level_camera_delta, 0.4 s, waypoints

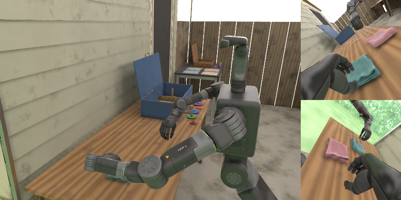R 123 690 1336, -9 99 -11, -64 -14 -76, 29, tips 15 25 124, 21 69 125, 4 69 125, -13 69 122, -28 71 109. L -173 721 1035, 13 93 35, -32 37 -87, 29, tips 15 -25 124, 21 -69 126, 4 -68 126, -13 -69 121, -27 -71 109. Base. Camera 1572, 0 31 95, 100 -1 0

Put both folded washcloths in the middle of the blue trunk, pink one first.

R460516373521473487501t500500500i500501500m500501500r500501500l500500500 L520494555465500513499t500501500i500499500m500499500r500499500l500499500 B500500500
